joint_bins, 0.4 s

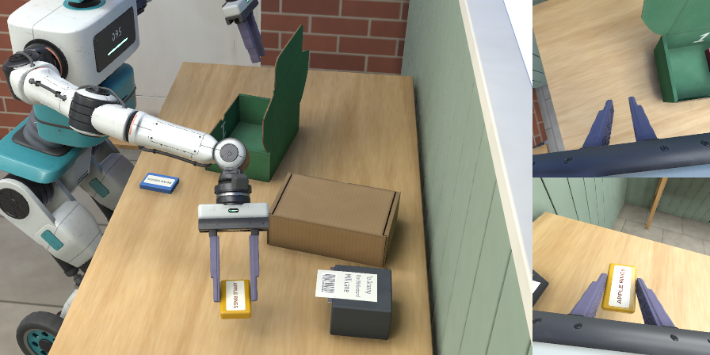R joints 102 34 -121 39 -110 70 -100, 680 -590 874, 27 -66 -70, -93 -37 -1, 55. L joints 125 66 -102 126 -84 88 -119, 422 267 922, 34 0 -94, 1 -100 0, 30. Torso joints 213. Base. Camera 1068 -1587 1869, -26 78 -57, 95 32 1

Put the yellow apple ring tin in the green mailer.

168 161 123 232 111 155 160 105 128 128 128 128 128 128 128 59 128 128 128 128
